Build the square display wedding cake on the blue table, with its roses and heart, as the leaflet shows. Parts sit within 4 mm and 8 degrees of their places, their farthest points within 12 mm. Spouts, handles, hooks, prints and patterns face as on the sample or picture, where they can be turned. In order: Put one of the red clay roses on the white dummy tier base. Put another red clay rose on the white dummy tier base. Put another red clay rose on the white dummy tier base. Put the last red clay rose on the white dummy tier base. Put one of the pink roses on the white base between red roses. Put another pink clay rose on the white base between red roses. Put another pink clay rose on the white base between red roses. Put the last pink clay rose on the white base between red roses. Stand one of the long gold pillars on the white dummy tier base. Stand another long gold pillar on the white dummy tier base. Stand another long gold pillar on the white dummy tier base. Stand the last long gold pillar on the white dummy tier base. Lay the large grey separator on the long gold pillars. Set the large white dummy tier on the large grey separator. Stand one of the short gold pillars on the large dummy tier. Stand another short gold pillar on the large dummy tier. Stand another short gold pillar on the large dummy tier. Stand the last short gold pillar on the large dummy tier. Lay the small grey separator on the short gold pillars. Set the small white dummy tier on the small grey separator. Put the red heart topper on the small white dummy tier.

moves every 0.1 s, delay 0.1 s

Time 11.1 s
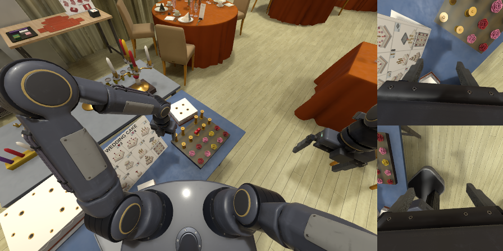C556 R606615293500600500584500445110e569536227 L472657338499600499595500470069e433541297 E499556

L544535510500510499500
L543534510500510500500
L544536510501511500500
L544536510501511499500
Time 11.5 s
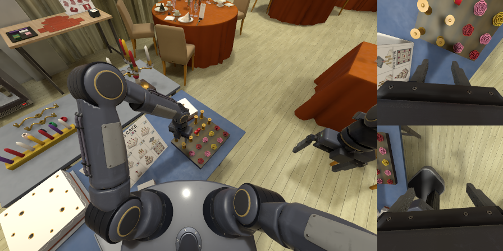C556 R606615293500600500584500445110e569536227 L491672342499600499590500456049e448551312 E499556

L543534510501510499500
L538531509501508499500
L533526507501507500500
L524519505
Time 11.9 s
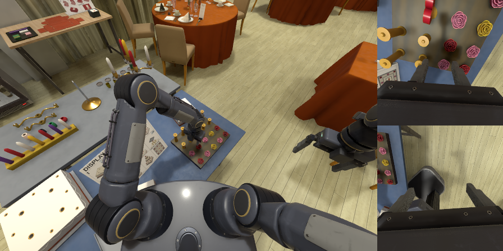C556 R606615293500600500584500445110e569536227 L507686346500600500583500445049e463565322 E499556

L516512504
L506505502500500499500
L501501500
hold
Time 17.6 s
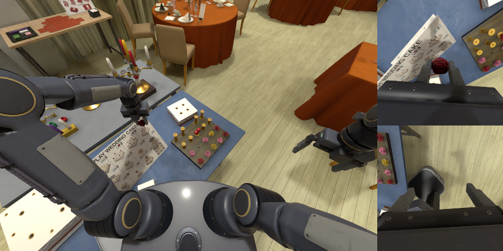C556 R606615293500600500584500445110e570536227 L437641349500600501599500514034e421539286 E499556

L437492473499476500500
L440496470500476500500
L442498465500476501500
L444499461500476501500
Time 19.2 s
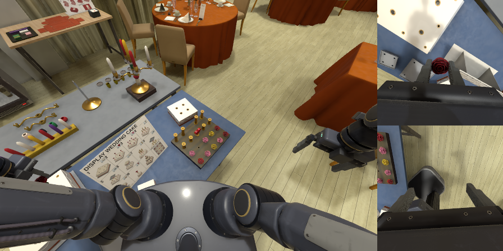C556 R606615293500600500584500445110e570536227 L360636276500600500514500599034e420533252 E499556

L486499464
L491499475499499500500
L495499486
hold
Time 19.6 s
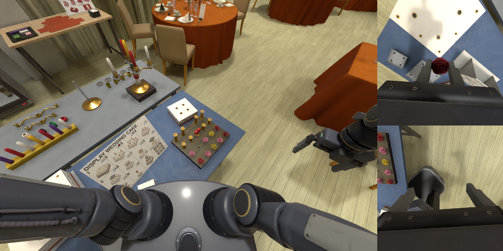C556 R606615293500600500584500445110e570536227 L354636260500600500506500600034e418533254 E499556

hold
L501500500
hold
L502504500
L503510500
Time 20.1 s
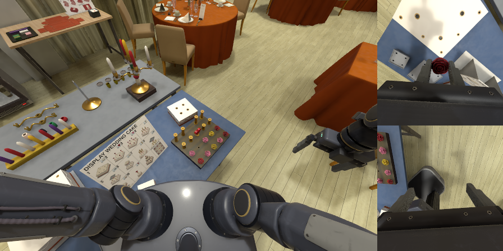C556 R606615293500600500584500445110e570536227 L353636259500600500506500600034e418533255 E499556

L507521501
L510532501
L513541502500501500500
L514546502
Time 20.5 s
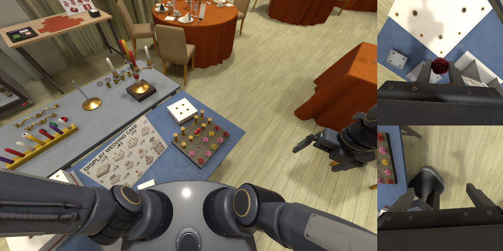C556 R606615293500600500584500445110e570536227 L356644259500600500506500600034e415535258 E499556

L514547502500501501500
L515547501500501501500
L514544501
L512537501500501500500
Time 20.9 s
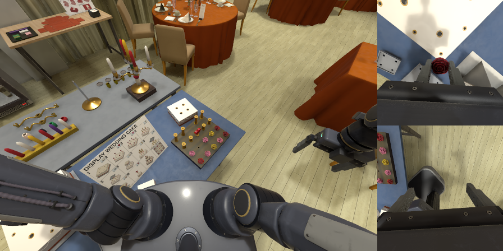C556 R606615293500600500584500445110e570536227 L362664260500600500508500600034e405540266 E499556

L509528501
L507520500
L504510500
hold
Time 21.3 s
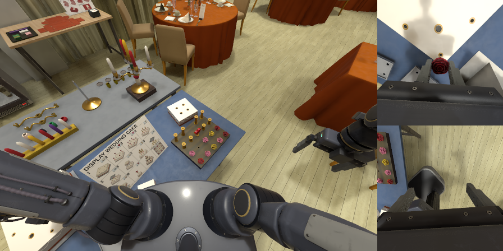C556 R606615293500600500584500445110e570536227 L366677260500600500508501600034e397547270 E499556

L501500500
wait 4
L501500501
hold
hold
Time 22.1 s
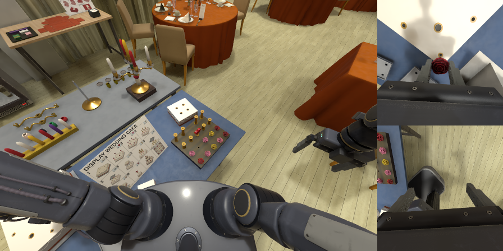C556 R606615293500600500584500445110e570536227 L366678260500600500508500600034e396547270 E499556

hold
L501503500
L501508500
L501512500
L500513500501500500500
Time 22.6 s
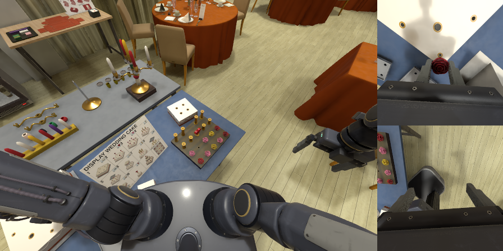C556 R606615293500600500584500445110e570536227 L366679261500600500508500600034e395548270 E499556

L500512500
L500511500
L500510500
L500511500
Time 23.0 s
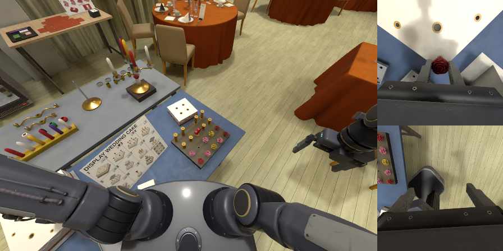C556 R606615293500600500584500445110e570536227 L366685261500600500508500600034e391552270 E499556

L501511500
L501511500
L501509500
L501507500
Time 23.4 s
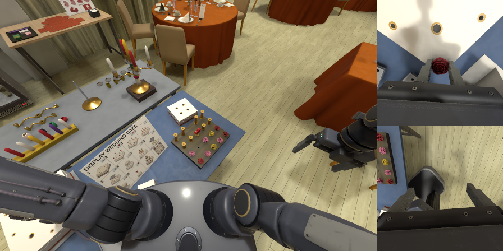C556 R606615293500600500584500445110e570536227 L366689261500600500508500600034e387555269 E499556

L501504500
hold
hold
L501502500
L501500500500500500515
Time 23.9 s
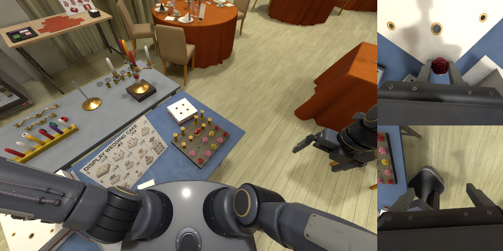C556 R606615293500600500584500445110e570536227 L366690261500600500508500600034e386556269 E499556

L501499500
hold
hold
hold
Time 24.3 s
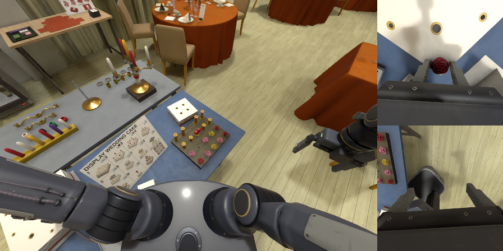C556 R606615293500600500584500445110e570536227 L366690261500600500508500600049e387556269 E499556

hold
L500498499
L500489499
L501478501
L503469506
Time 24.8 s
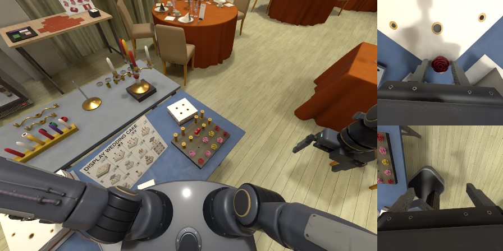C556 R606615293500600500584500445110e570536227 L366687261499600500508500600049e388555269 E499556

L506463511
L510454518500501499500
L513444525500502499500
L516441529500505500500
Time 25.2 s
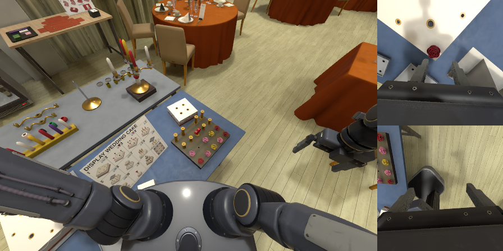C556 R606615293500600500584500445110e570536227 L369670266500600501509499600049e402543270 E499556

L519443532500510500500
L523453536499515500500
L527461544499519500500
L533477551500522500500
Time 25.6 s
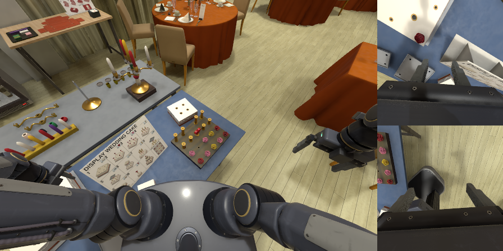C556 R606615293500600500584500445110e570536227 L377648281500600500525500597049e420533252 E499556

L538492554500524500500
L544500553500526499500
L547501551500527499500
L549501547500528499500
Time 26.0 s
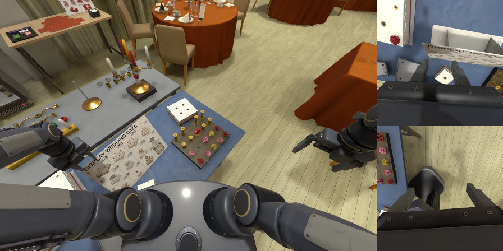C556 R606615293500600500584500445110e570536227 L393645302500600500557500582049e420533250 E499556

L552501545501528500500
L554502540501528500500
L555504535501528499500
L558509531500529499500
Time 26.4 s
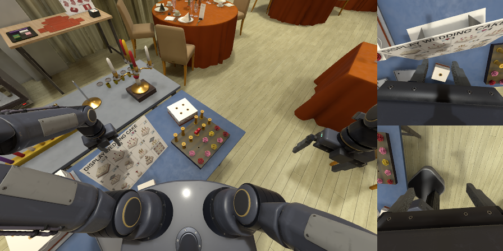C556 R606615293500600500584500445110e570536227 L415645320499600500584501554049e419533261 E499556

L558515526500528499500
L560522521500527499500e511508545
L560527517501526499500e515511547
L561530513501526499500e521513548
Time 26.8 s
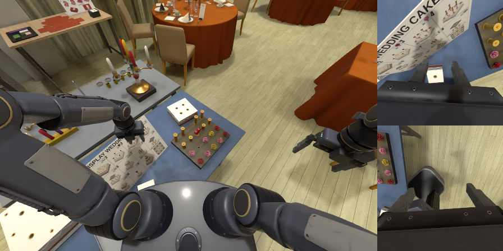C556 R606615293500600500584500445110e569536227 L439652330500600499599500517049e423535278 E499556

L560530509501526500500
L559531504500525500500
L559531500500524499500
L560530496500523499500
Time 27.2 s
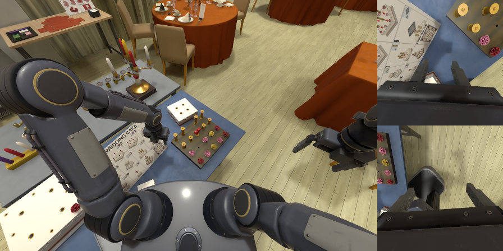C556 R606615293500600500584500445110e569536227 L464665333499600499598501480049e434541297 E499556

L560530494501523499500
L560531491501523499500
L559531488500522499500
L558530486500521500500
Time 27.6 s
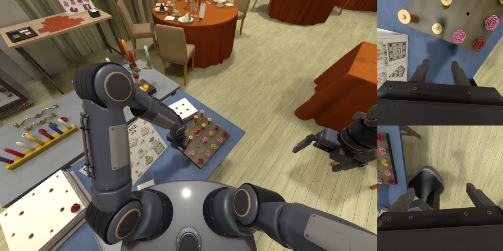C556 R606615293500600500584500445110e569536227 L489679331500600500586500449049e453550311 E499556

L554528485501519500500
L547525485501514499500
L538520487500507499500
L527514490
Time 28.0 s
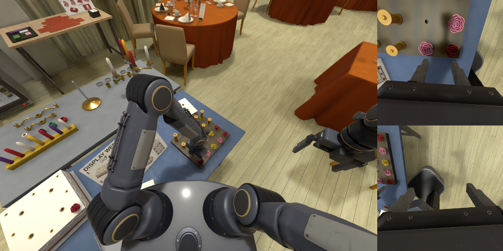C556 R606615293500600500584500445110e569536227 L510690325500600500571500430049e474561315 E498556

L517509493
L507504496
L502501498
hold
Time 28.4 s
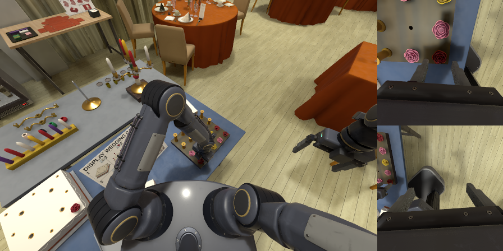C556 R606615293500600500584500445110e569536227 L517694323500600500571500430049e482565315 E499556

hold
hold
hold
L498499499
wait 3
L498507499
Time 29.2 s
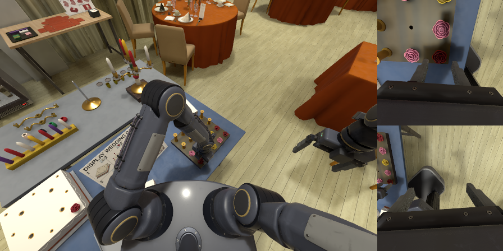C556 R606615293500600500584500445110e569536227 L517693323500600500571500430049e482565315 E499556

L498514499500501500500
L499518499
L500517499
L499515499
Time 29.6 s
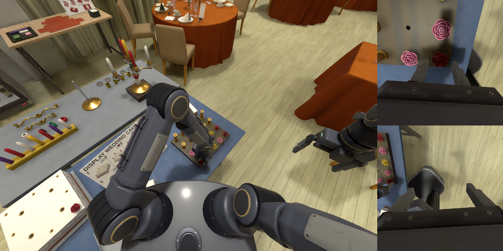C556 R606615293500600500584500445110e569536227 L517699323500600500570500429049e484568316 E499556

L499513499
L499511500
L499510499
hold
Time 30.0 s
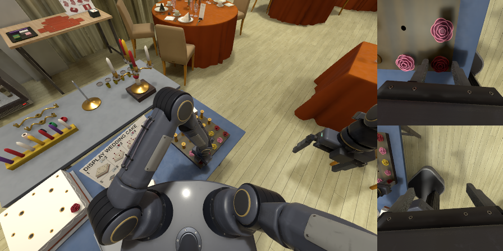C556 R606615293500600500584500445110e569536227 L516705323500600500570500429049e488573317 E499556

hold
hold
L500500499501500500481
hold
hold
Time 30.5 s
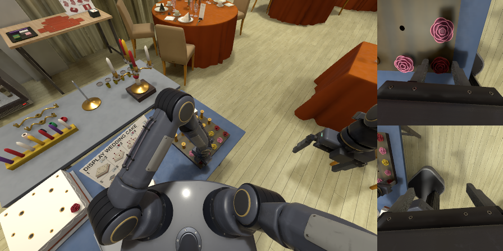C556 R606615293500600500584500445110e569536227 L516706323500600500570500429049e489574317 E499556

hold
hold
hold
hold
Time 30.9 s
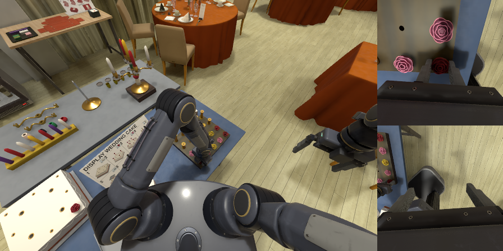C556 R606615293500600500584500445110e569536227 L517706323500600500570500429034e489574316 E499556

L499500500500500500494
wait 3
L499496499
L499491499
L499483499e488489500
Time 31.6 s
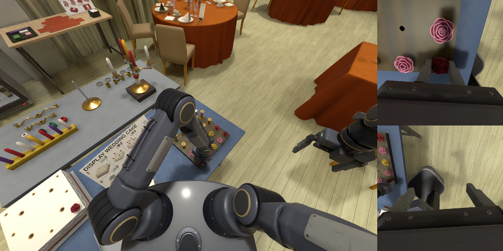C556 R606615293500600500584500445110e569536227 L516706323500600500570500429034e489574317 E499556

L498477500e483484500
L490473504e477480500
L478471508e470477500
L465466513500498500500
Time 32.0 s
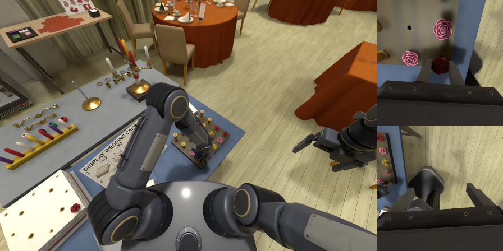C556 R606615293500600500584500445110e569536227 L515697323500600500570500429034e483567316 E499556

L455463516500496500500
L449462517500492500500
L445462517500488500500
L444463516499485500500
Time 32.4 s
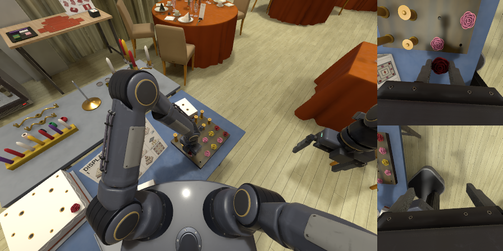C556 R606615293500600500584500445110e569536227 L498682330500600501574500433034e462556315 E499556

L443463516500484500500
L443464514500484501500
L443463512500484501500
L444464510500483500500
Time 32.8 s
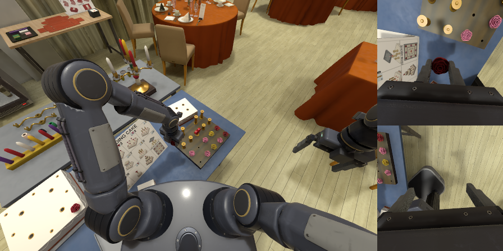C556 R606615293500600500584500445110e569536227 L475667336500600500587500451034e440546305 E499556

L442463509500483500500
L443464507500483500500
L441464506500481501500
L441467503500480501500
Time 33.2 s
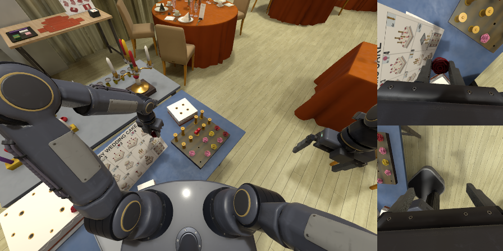C556 R606615293500600500584500445110e569536227 L452652340501600500596499473034e425539290 E499556

L440470500500480500500
L437477496500479500500
L435485493500477500500
L434493488499476501500
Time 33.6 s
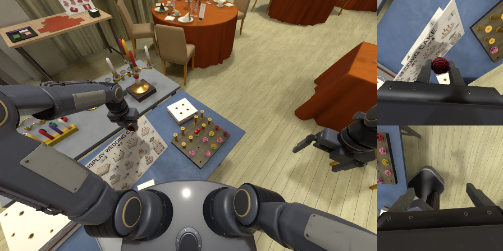C556 R606615293500600500584500445110e570536227 L427640341501600501600499503034e419536277 E499556

L434498484499475501500
L435503478500474501500
L439506474501475500500
L441511469500475500500
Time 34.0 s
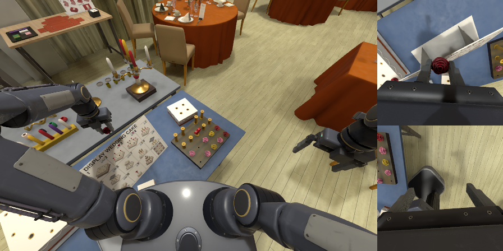C556 R606615293500600500584500445110e570536227 L400639335500600500593500538034e416536272 E499556

L444514465500475500500
L447517461500475501500
L451517457500475501500
L454518453500476501500
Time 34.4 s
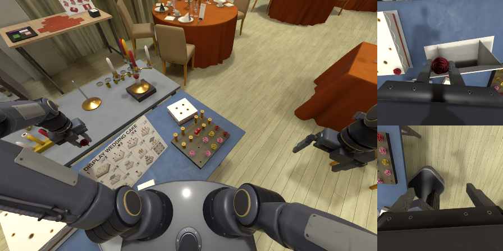C556 R606615293500600500584500445110e570536227 L376644321500600500573499568034e412537271 E499556

L457518450500476500500
L461518448500477500500
L463518445500477500500
L466519443500478501500
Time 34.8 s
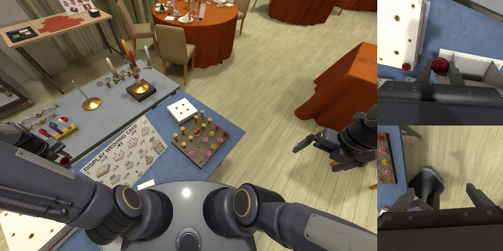C556 R606615293500600500584500445110e570536227 L359652301501600500546499589034e407540271 E499556

L470518442499480501500
L472518440499480500500
L475518440500480500500
L478519439500481500500
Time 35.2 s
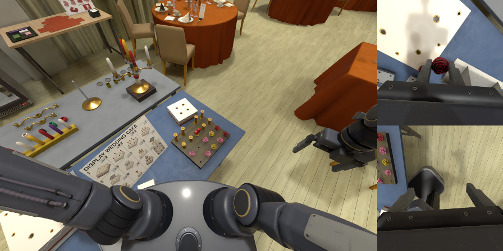C556 R606615293500600500584500445110e570536227 L345660277500600500517500599034e400545271 E499556

L479518437500481501500
L481518437500482501500
L484518437500483500500
L486518438500484500500
